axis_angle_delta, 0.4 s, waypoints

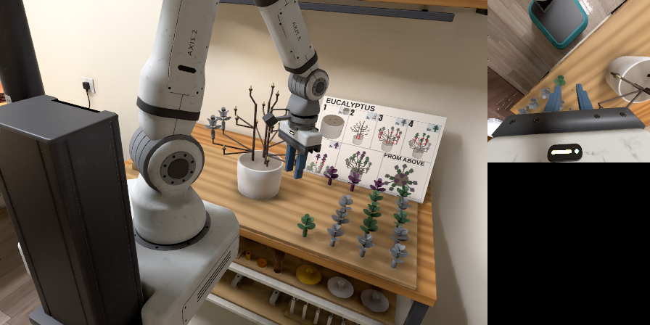R 339 -173 1064, -1 1 -100, 59 81 1, 29. Base. Camera -368 -353 1466, 80 36 -48, 44 -90 5

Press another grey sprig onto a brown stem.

position: 0.1 -13.5 -7.0; rotation: -0.06 0.03 1.00 10.7
base: 0.0 0.0 0.0
